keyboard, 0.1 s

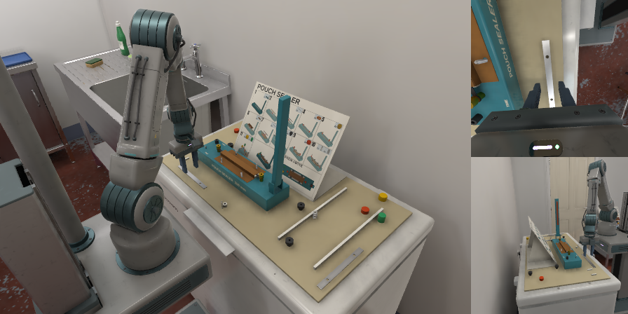R -208 707 942, 0 100 0, -78 0 -62, 36. Base. Camera 764, -4 58 81, 100 6 0

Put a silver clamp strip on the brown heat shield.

-
